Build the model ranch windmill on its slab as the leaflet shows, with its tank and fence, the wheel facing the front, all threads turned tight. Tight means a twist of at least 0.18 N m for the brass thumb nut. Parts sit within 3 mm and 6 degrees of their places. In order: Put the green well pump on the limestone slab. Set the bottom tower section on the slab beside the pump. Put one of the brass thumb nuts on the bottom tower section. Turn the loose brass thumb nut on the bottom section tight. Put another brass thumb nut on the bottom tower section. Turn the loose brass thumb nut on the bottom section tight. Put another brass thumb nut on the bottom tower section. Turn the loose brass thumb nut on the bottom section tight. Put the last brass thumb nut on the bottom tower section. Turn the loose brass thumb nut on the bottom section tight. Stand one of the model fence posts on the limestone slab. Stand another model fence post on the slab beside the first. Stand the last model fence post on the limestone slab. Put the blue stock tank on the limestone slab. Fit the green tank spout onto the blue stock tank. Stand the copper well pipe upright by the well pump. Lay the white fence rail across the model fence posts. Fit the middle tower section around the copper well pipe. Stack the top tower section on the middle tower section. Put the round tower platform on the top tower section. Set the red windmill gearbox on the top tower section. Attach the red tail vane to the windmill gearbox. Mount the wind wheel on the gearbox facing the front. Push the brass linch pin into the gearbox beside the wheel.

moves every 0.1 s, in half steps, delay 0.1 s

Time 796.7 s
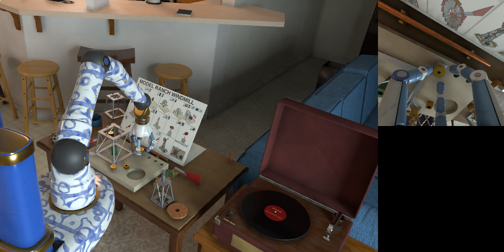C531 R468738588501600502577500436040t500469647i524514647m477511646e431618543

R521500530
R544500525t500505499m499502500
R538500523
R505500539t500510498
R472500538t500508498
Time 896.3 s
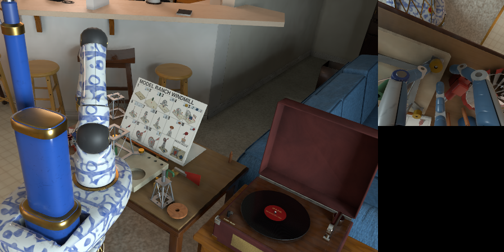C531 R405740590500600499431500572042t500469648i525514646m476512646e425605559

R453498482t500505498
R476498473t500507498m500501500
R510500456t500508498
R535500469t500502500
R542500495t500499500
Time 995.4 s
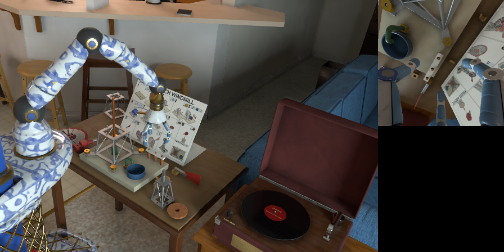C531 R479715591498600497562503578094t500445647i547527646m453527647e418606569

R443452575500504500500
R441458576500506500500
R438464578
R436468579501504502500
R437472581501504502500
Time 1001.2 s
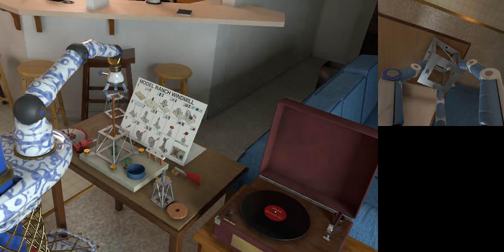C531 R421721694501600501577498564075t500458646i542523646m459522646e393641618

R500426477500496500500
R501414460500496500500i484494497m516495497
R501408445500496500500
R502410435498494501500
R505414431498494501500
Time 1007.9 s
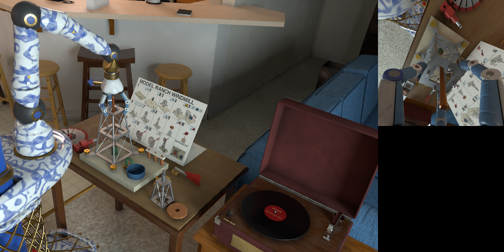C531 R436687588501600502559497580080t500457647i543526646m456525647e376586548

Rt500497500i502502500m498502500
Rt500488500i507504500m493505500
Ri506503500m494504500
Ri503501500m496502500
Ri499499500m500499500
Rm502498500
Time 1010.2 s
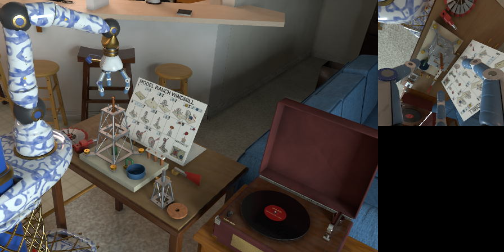C531 R436663587501600502559498580094t500446647i547528647m453527647e371585539

B479478500
B475473500
B472470500
B470468500
B470469500
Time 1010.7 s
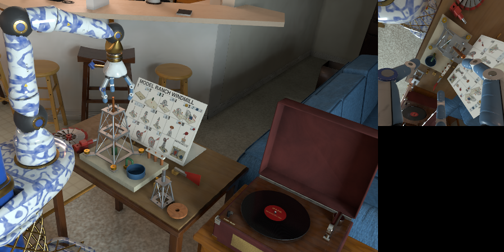C531 R444663569501600502559497580094t500446647i547528647m453527647e379585521

R499500503 B472470500
B476474500
B480479500
B486485500
B493492500
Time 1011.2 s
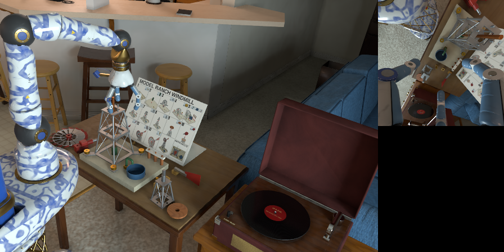C531 R451663552501600503559497580094t500446647i547528647m453527647e386585505

hold
hold
hold
hold
hold
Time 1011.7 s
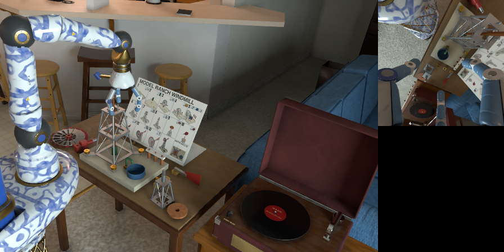C531 R452663551501600502559497580094t500446647i547528647m453527647e386585504

R502502499
R517512489t500505500i495497500m505497500
R535526481t500511500i490494500m510494500
R553538472500498500500t500511500i490494500m510494500
R564546463t500511500i490494500m510494500
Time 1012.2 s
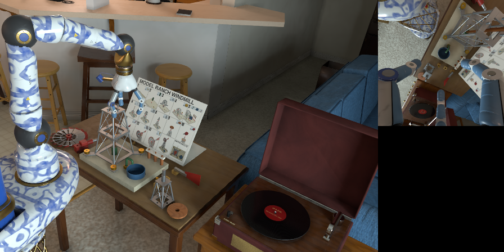C531 R457667548501600502559498581080t500452647i542524647m458524647e390585508

R570550457499498498500t500512500i490494500m511494500
R571554456499498498500t500512500i490494500m511494500
R571556456499498498500t500512500i490494500m511494500
R571556456499498498500t500512500i490494500m511494500
R570558457499498498500t500502500i498499500m502499500
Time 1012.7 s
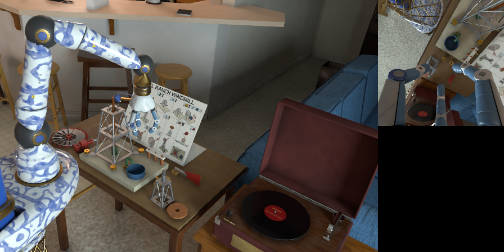C531 R475681536500600502557499582046t500470647i528516647m473516647e405589518

R568558458499498498500t500505499i494496498m506496498
R565560460499498498500t500502500i498499500m502498500
R560560460499498498500t500505500i496498500m504498500
R547558469i497499501
R530554479501498497500t500502499i497498499m503498499
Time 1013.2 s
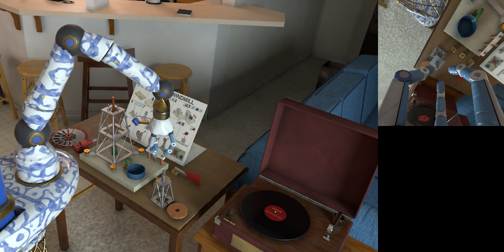C531 R492697525499600500556500583032t500477647i522513646m479512647e423597524

R515546491501498497500t500506498i492495497m508495497
R505534497t500500501i499499500m500499500
R500518500t500499501m499501501
Rt500497501
hold
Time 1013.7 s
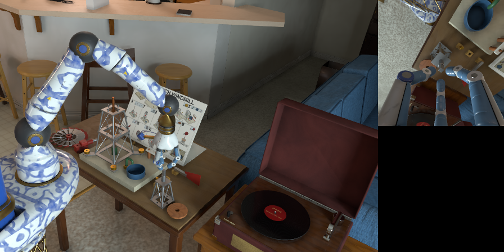C531 R495706523500600501555499583027t500478647i518511646m482510646e428599525

hold
Rm499500500
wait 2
R501520502
R503540501498498501500
R503550501
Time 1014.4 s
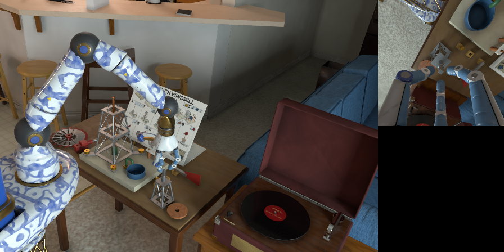C531 R495711523500600500555500584029t500478646i519511646m481511647e430601525

R500548500
R500544500
R500536500
R499518498
R499504498
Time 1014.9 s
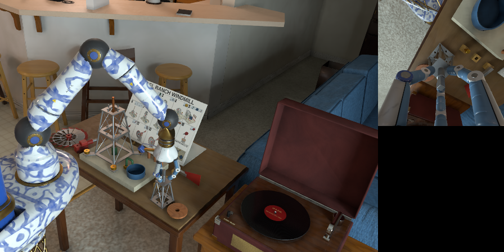C531 R496721523500600500554500584029t500478646i519511646m481511647e435605527

hold
hold
Rt500505500i496498500m504498500
R500500500
Rt500505500i496498500m504498500
Rt500505500i496498500m505498500
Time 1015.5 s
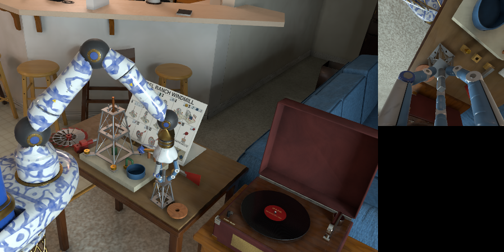C531 R496721523500600500554500584021t500482646i516509646m484509647e435605527

Rt500505500i496498500m504498500
Rt500505500i496497500m504497500
Rt500505500i496497500m505497500
Rt500501500i499499500m501499500
Rt500506496i492495495m508496495
Rt500512493i485491490m514492490
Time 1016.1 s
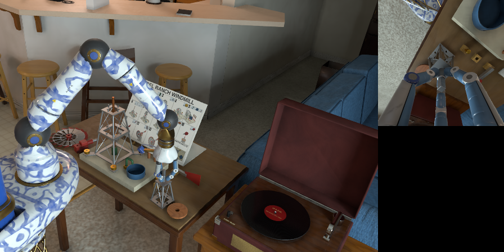C531 R496721523500600500554500584013t500486647i513508647m488507647e435605527

Ri486492491m514492491
Rt500511495m513493493
Rt500510495
Ri487492493
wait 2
R498474501
R497448502
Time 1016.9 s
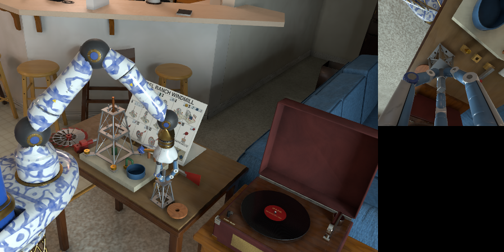C531 R496721523500600500554500584011t500487646i512507646m489507646e435605527

R488430507
R482420516500498500500t500511495i486492492m513492492
R471412525t500512494i484491490m515491491
R463408532500498500500t500514493i482489489m517490489
R458410538t500514492i482489488m518489488
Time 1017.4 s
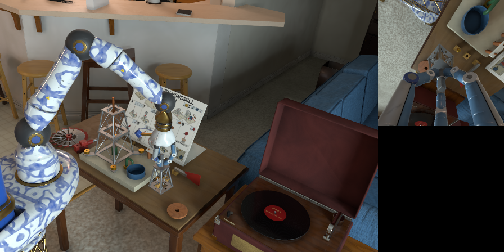C531 R491700527501600500554499584011t500488646i512507646m489507646e419595523

R455414542499498503500
R453416546499498503500
R452418548
R452420551500498500500
R450424552
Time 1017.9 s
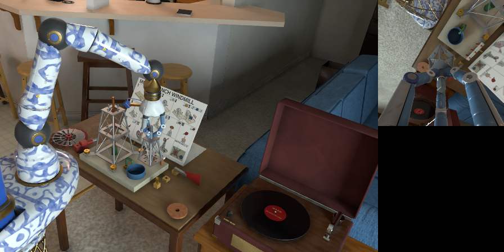C531 R478677539501600500553499585010t500488646i512507646m489507646e403588518

R449424555499498503500
R450426557
R448428560501498502500
R446430561501496502500
R447432563
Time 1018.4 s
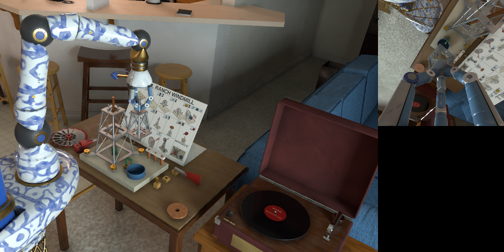C531 R465657554501600500551499586010t500488646i512507646m489507646e394586513

R447436566
R446440569499498503500
R443444571499496503500
R439454573501496502500
R437464572501496502500
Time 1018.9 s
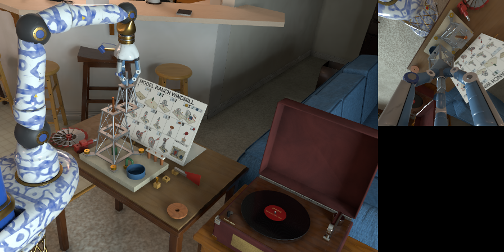C531 R450641572500600500549500587010t500488646i512507646m489507646e393586516

R440478566500496500500
R449494558500494500500
R463514542501494502500
R476532526501496502500
R489548512
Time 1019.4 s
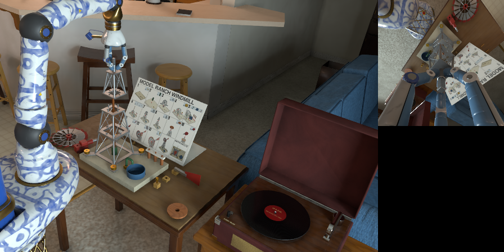C531 R437639588500600500545500589010t500488646i512507646m489507646e393587521

R497558502
R499552498
R502536499
R500518500
hold
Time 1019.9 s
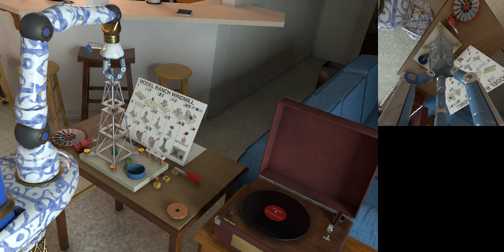C531 R436652589500600500544500590010t500488646i512507646m489507646e393587521

hold
hold
R502500499
hold
hold
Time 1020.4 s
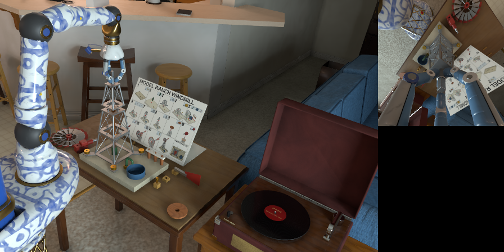C531 R436652589500600500544500590010t500488646i512507646m489507646e393587521

hold
R499500498
R501504497502502499500
R501506497
hold
R499502498
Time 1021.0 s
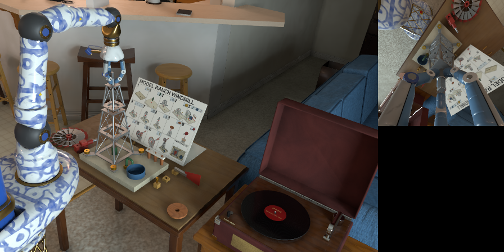C531 R436653588500600501545499589010t500488646i512507646m489507646e393587520

R500504500
R500504500
R500504500
R500504500
R499504498
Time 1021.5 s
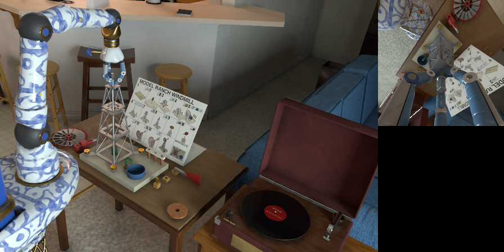C531 R436655588500600501545499589010t500488646i512507646m489507646e393587520

R497506499
R500506500
R500508500
R500508500
R500504500
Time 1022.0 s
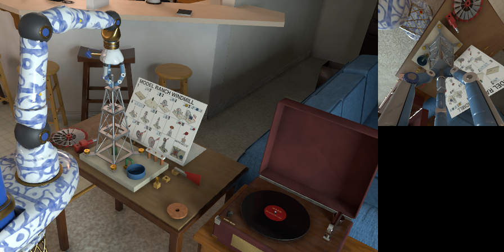C531 R436657588500600501545499589010t500488646i512507646m489507646e393587520

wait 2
R500502500t500507497i491494495m509495495
Rt500501500i499500500m501500500
R500500500t500499500i501500500m499500500
Rt500498500i501501500m499501500
Rt500498499i502501499m498501499
Rt500498500i502501500
Rt500491500i508504500m492504500
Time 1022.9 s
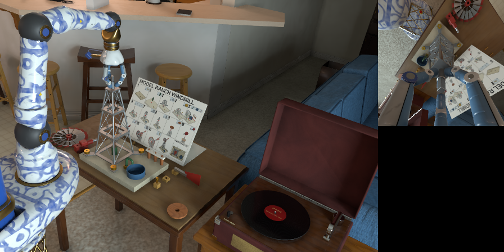C531 R436657588500600501545499589016t500485646i514509646m486508646e393587520

Rt500486500i512507500m488507500
Rt500482500i515509500m485509501
Rt500482500i516509500m484510500
Rt500482500i517509500m483510500
Rt500482500i517510500m483510500
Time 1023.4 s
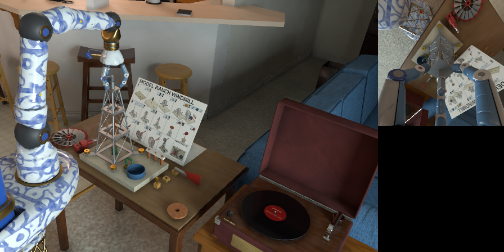C531 R436657588500600501545499589061t500461646i533519646m467519646e393587520

Rt500486500i513507500m486507500
Rt500491500i508505500
Rm496502500
hold
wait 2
R500486500
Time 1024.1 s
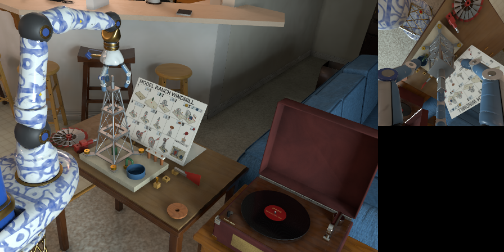C531 R436657588500600501545499589091t500447646i546527647m454526647e393587520

R500464500
R500444500
R500436500
R510440494
R526452481
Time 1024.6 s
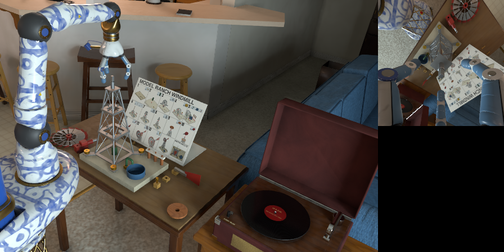C531 R436645588501600501545499589091t500447646i546527647m454526647e393587520

R547468466
R566488447
R577510434500498500500
R578528428
R573538429
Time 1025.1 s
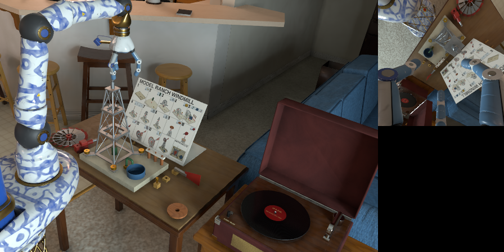C531 R452641575500600501544499590091t500447646i546527646m454526647e395587517

R570546431
R567554430
R561558432
R558560431
R558562431
